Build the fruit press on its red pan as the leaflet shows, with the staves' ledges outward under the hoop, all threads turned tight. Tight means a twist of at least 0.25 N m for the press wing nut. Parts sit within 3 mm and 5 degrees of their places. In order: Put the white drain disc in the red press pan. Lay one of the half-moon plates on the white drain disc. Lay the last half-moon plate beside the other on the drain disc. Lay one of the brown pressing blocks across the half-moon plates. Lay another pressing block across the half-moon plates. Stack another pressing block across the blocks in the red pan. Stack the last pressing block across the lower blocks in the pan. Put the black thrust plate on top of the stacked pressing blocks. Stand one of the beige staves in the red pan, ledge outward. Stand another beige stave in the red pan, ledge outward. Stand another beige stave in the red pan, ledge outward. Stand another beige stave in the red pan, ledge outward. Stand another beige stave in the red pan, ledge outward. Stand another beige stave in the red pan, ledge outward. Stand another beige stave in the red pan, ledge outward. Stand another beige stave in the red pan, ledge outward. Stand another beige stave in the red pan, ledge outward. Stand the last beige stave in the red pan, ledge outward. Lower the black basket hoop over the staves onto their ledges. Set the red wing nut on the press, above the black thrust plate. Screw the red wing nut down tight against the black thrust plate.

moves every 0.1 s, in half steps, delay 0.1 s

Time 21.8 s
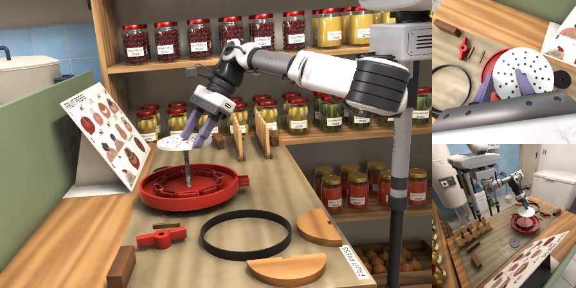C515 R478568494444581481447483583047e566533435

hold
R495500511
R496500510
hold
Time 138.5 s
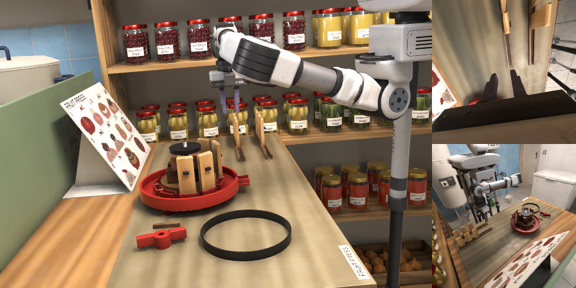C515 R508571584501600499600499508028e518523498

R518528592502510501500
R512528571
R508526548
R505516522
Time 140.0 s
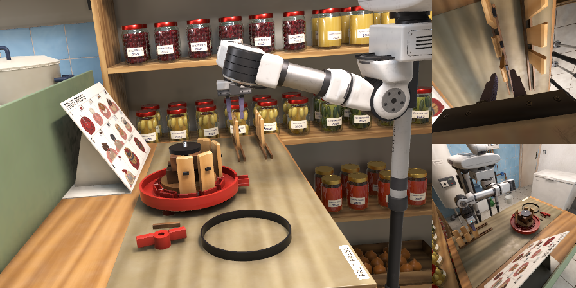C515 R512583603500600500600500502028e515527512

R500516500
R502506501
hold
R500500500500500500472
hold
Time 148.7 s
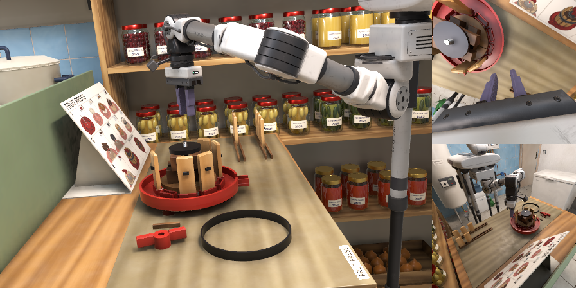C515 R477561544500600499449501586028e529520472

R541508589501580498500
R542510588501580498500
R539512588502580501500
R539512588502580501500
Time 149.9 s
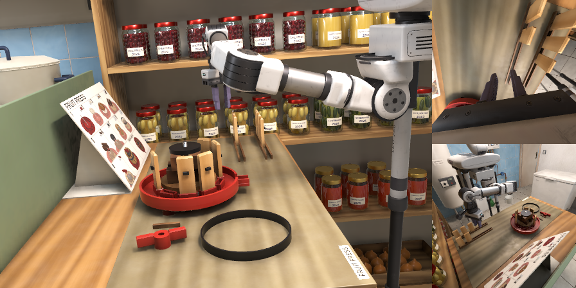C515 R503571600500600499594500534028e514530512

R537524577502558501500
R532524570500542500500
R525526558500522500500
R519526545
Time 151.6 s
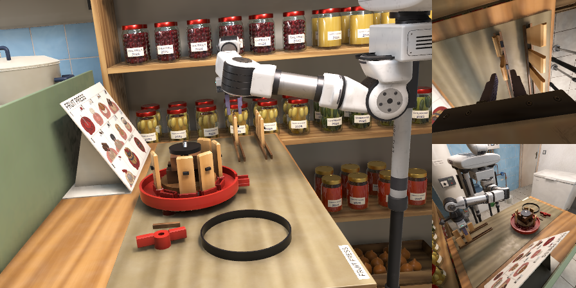C515 R511581618500600500600500502028e513538528

R502518501
hold
R500500500
R500500500500500500472
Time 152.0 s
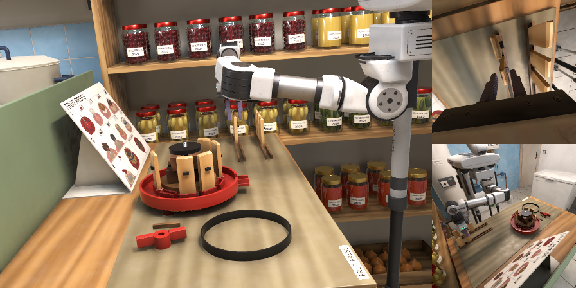C515 R511585618500600500600500502028e513539528

R500500500
hold
hold
hold
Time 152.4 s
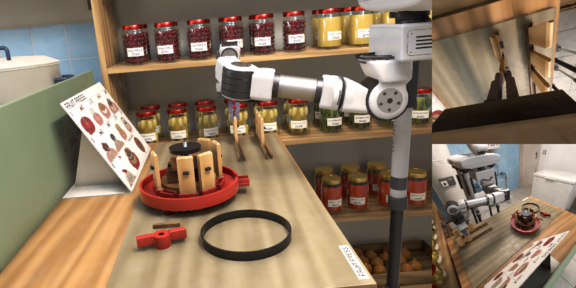C515 R511585618500600500600500502009e513539528

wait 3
R498472496
R493446489500498500500
R479444466500486500500
R463462439500470500500
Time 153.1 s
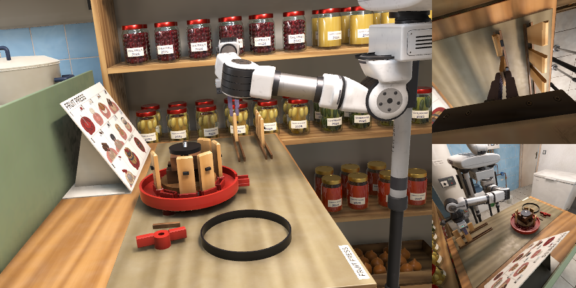C515 R510578616500600500600500504009e513535525

R452476423500448500500
R447480415500432500500
R448484413500424500500
R448486410498422499500
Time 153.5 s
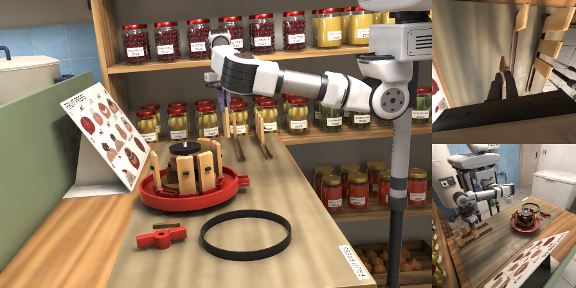C515 R500572599500600500590500543009e514531509

R446488409498422499500
R446490409499422502500
R446492409499422502500
R448490410499422502500e519490439
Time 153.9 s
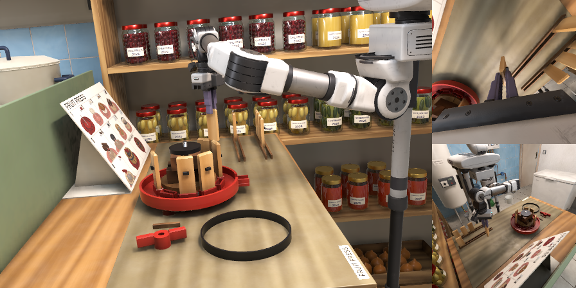C515 R489570580500600500553500585009e517528494

R448492410498422499500e520494442
R449494409500420500500e522490446
R447494408500420500500e523490448
R449494409499422502500
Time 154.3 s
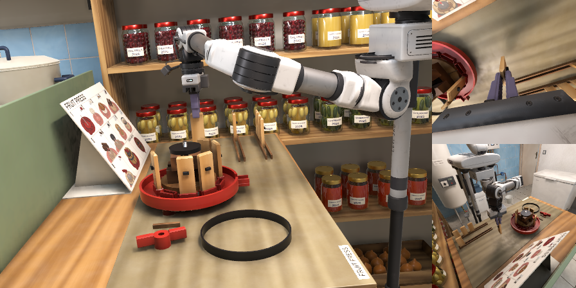C515 R478568561500600500497500600009e522526482

R449494409499422502500
R450496407499422502500
R451498405500422500500
R453500406500422500500
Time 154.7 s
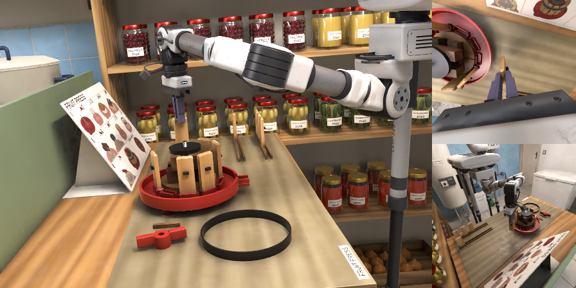C515 R467567541499600500443500582009e527524474

R455500410500424500500
R458502412499428502500
R464504418499442502500
R472508424499458502500
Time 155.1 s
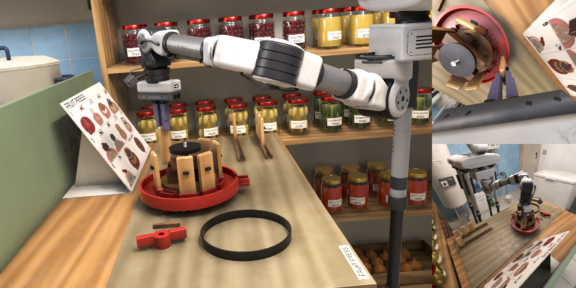C515 R458568522499600499409500542009e530523468

R487512438500478500500
R499514452
R503510473
hold
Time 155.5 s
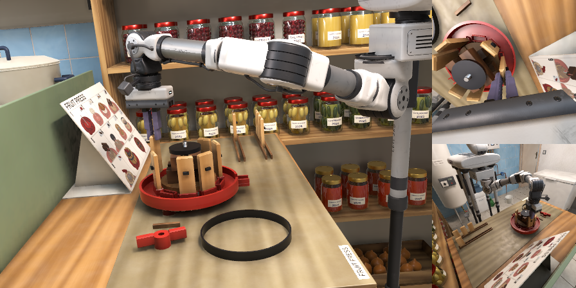C515 R455570510499600499404500528009e533524464

hold
hold
hold
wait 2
R500510500
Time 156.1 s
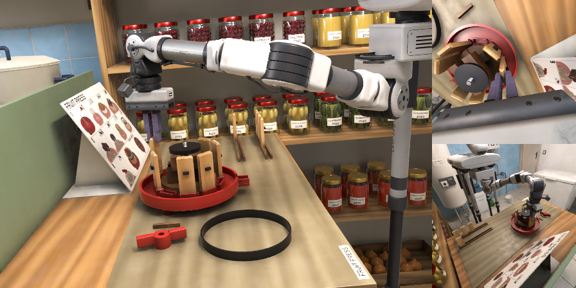C515 R455570510499600499404500529009e533524464

R500518500
R500524500
R500522500
R502522501
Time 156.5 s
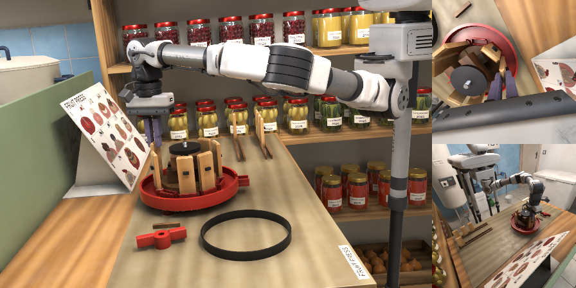C515 R456574510500600499404500529009e533526463

R500522500
R500514500
hold
hold
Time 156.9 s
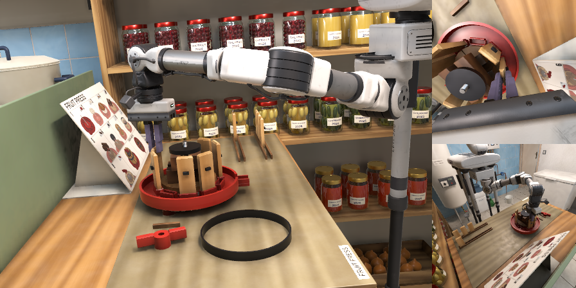C515 R456577510499600499404499529009e533527463

R500502500501500498510
R500502500501500498505
hold
hold
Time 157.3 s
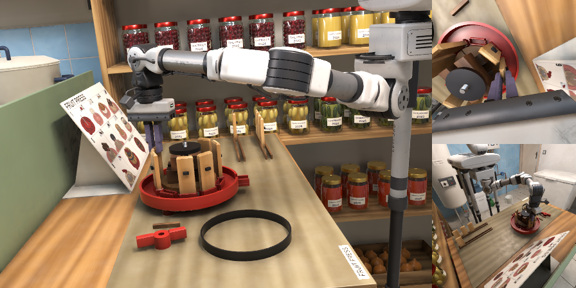C515 R456577510500600500404500529014e532527463

hold
hold
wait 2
R501474503
R505450508500500500514
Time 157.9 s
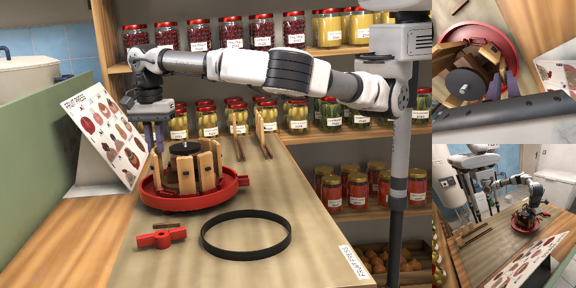C515 R456576510500600500404500529014e532527463

R520446532500510500500e501480510
R539458555500524500500
R551474572498544499500
R556484580498560499500
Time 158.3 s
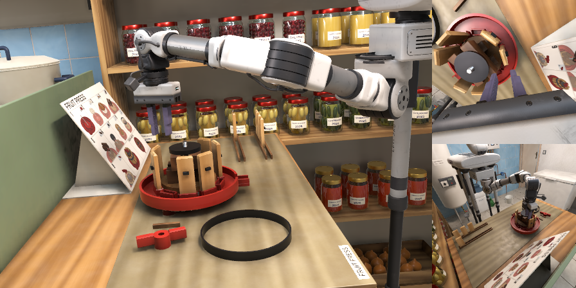C515 R463566520500600499410500544028e533523465

R561492588500570500500
R561496590501572498500
R561498590501572498500
R561500590501574498500
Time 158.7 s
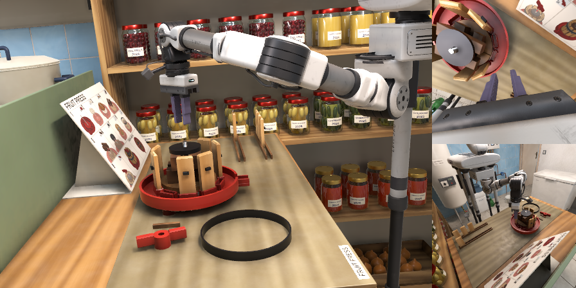C515 R475565539500600499444501583028e530523469

R562502589500574500500
R562504589500572500500
R562506589501572498500
R561506590501572498500e468518551
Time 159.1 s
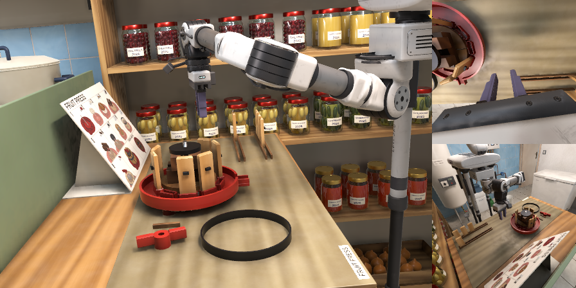C515 R488566558500600499495501600028e525524477

R561506590501572498500
R563510592501574498500
R561510590500574500500
R561510590502572501500
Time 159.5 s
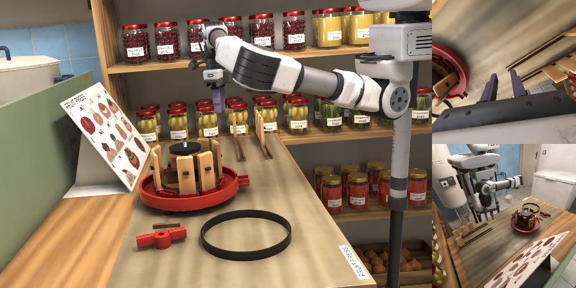C515 R502568577500600499547501588028e518527490

R561510590503572499500
R562512589501572498500
R561514588500572500500
R560516589500572500500
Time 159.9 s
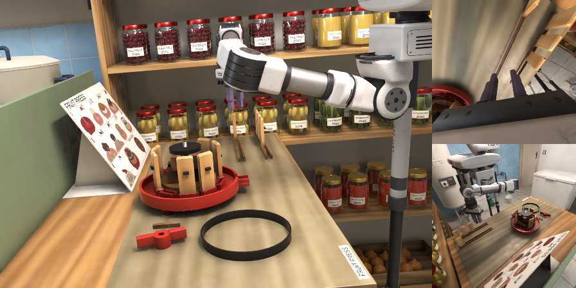C515 R515570596500600500585500552028e514529507

R557516586501570498500
R556518580501564498500
R550518574503548499500
R546518566502532501500
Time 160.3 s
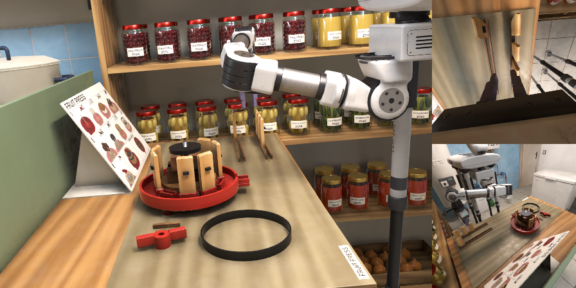C515 R527574613500600500600500510028e514532525

R535520553502516501500e504518557
R526522538500506500500e503516540
R513516520
hold
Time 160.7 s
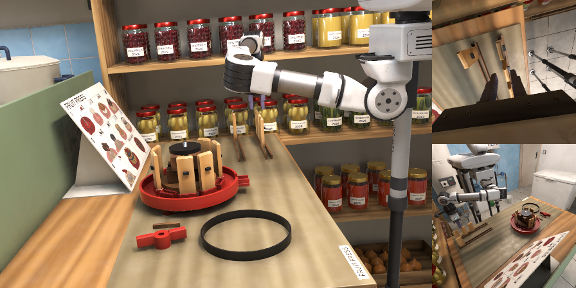C515 R532578622500600500600500502028e515535534

hold
hold
hold
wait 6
R500512500
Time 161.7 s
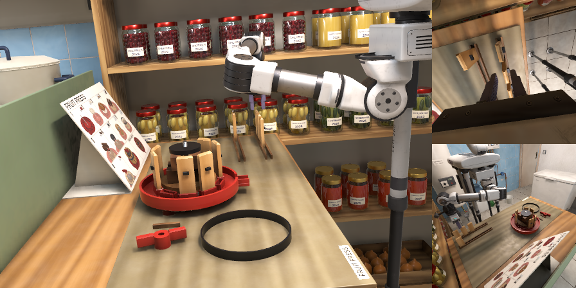C515 R532578622500600500600500502028e515535534

R500526500
R500532500
R500530500
R500518500
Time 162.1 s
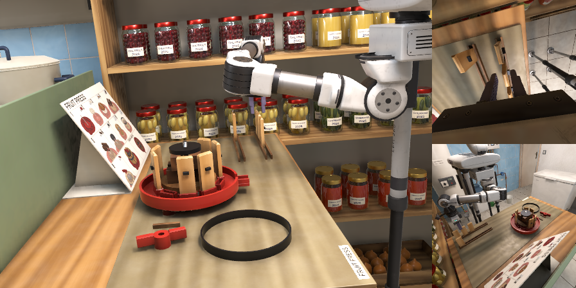C515 R532583622500600500600500502028e514537534

hold
hold
R501500498500500500472
hold
hold
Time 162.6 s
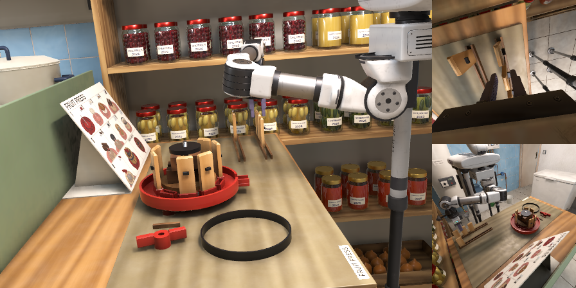C515 R532584622500600500600500502028e514538534

hold
hold
hold
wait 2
R498472499
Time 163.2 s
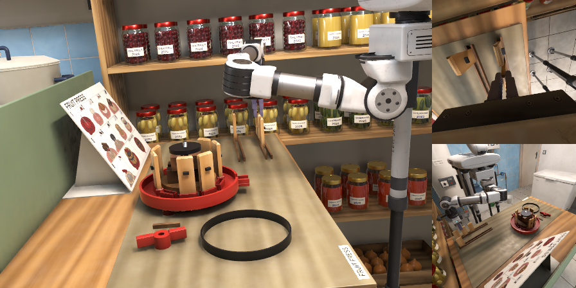C515 R532584622500600500600500502009e514538534

R490448494500498500500
R465444473500488500500
R437460451500476500500
R418472435500460500500
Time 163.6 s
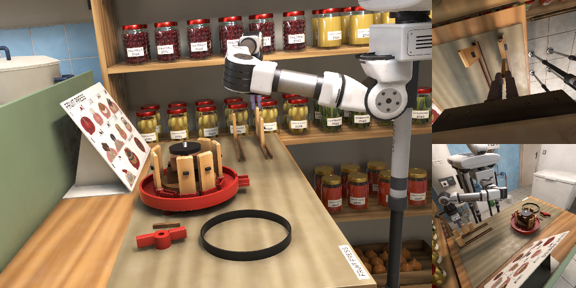C515 R528575618500600500600500508009e514533528

R414480430500448500500
R415484428500442500500
R415486425500440500500
R413488424499438502500e504498434
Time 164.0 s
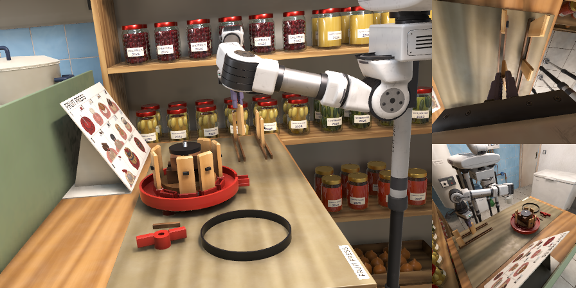C515 R510571603500600501590499544009e514530512

R416490423497438501500e506498442
R419492423498440499500
R418492420500440500500
R420492417499440502500
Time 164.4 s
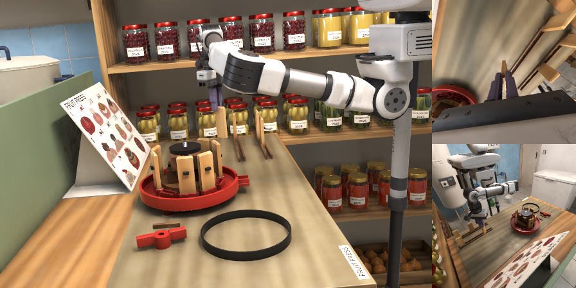C515 R492569587501600500562500579009e515530500

R423494416499440502500
R424494414499440502500
R425494413500440500500
R429496410500440500500
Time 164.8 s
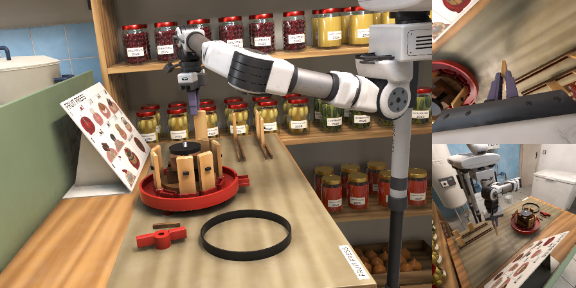C515 R475568569500600500522500598009e518528490

R433498408499440502500
R439500405499440502500
R447502400500438500500
R457504395500440500500
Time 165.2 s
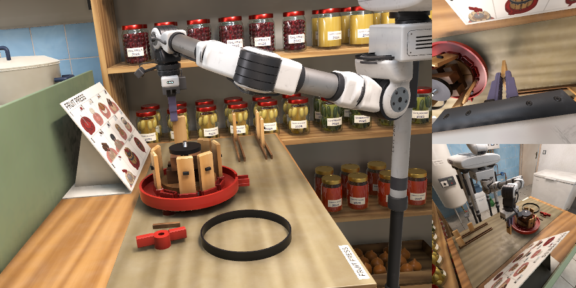C515 R462567549500600500478500597009e521527482

R469506395499444502500
R487508400499454502500
R505510409500466500500
R517510428500482500500e529510447
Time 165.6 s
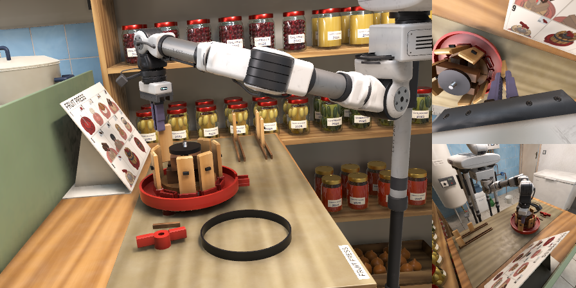C515 R457569527499600500443500582009e528527470

R520508449
R513506475
R505502492
hold
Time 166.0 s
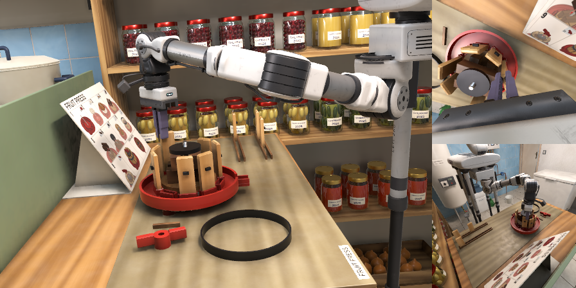C515 R460571518499600500439500579009e531529464

hold
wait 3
R499508502498500499500
R499518502497498498500
R499524502
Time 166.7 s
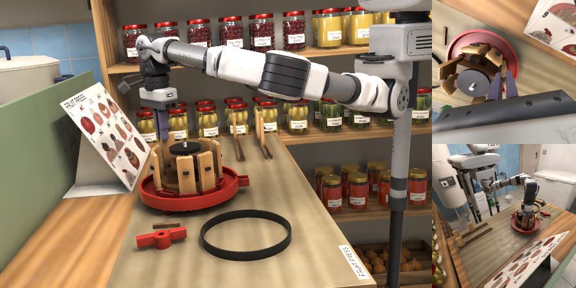C515 R460572518500600498439501579009e530529465

R502522501
R500522500
R500522500
R500514500
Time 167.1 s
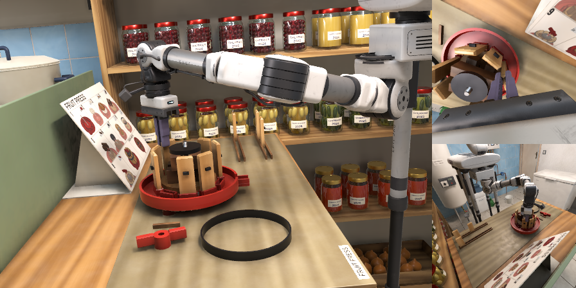C515 R460577518500600498439502579009e530531464

hold
hold
R500504500501500498510
R500504500501500498505
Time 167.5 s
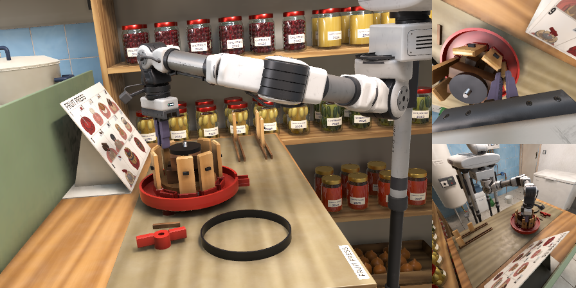C515 R460577518500600498438501579009e530532464

R500504500
hold
hold
hold
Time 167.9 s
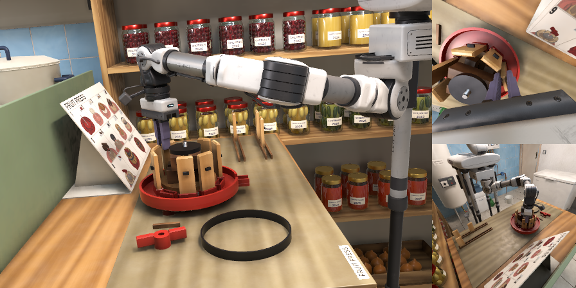C515 R460578518501600499438502579014e530532464

hold
hold
hold
R503474507
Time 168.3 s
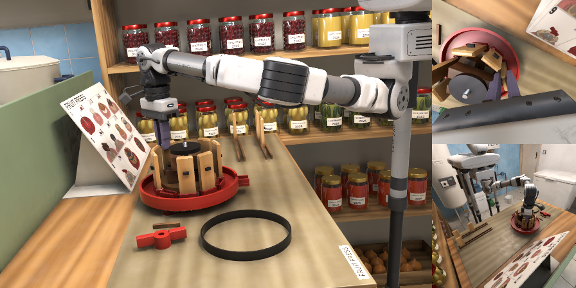C515 R460578518501600499438502579014e530532464

R508452517500504500514
R521454546502516501500
R533474575503530502500
R542488595504546500500
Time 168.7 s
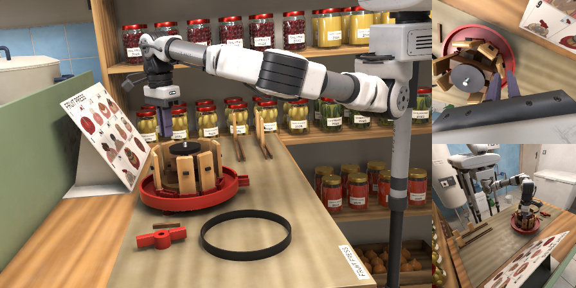C515 R464569527500600500448500585014e529528467

R547494602507560500500
R548498608509566501500
R548500608510566504500
R548500608510566504500
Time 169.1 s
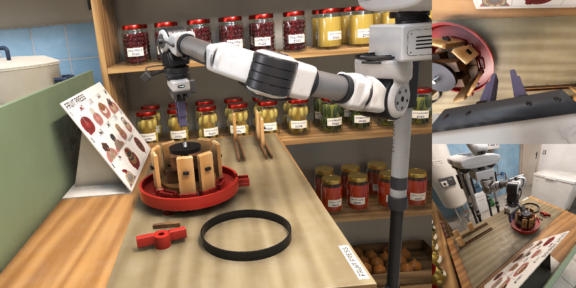C515 R474569550500600505490495599028e525529474

R549502606510566504500
R549504606508566505500
R548504608509566508500e471520557
R548504608509566508500e472522560
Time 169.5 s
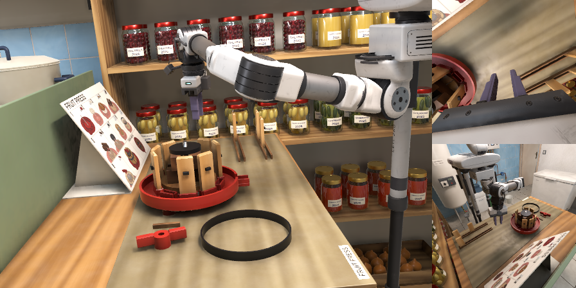C515 R484569572500599511538490592028e519532485

R546506607509566508500
R546506607510566511500
R549508606510566511500
R549510606509566513500
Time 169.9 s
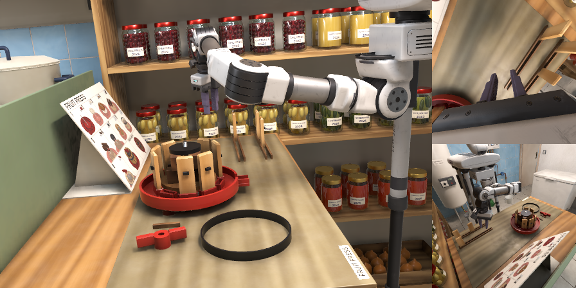C515 R494570595500598518578489562028e514536499

R546510607509564513500
R546510604509564515500
R545512601509562515500
R541516592509550513500
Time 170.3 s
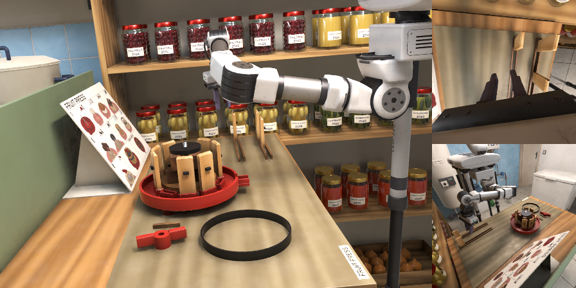C515 R504573617499597523598496519028e512538516

R538518583506536509500
R528520565503520507500
R521520546
R510512525
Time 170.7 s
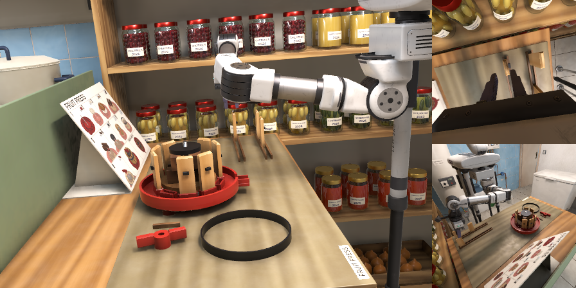C515 R511577631499597526600500502028e512540527

R504504509
hold
hold
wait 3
R498514499
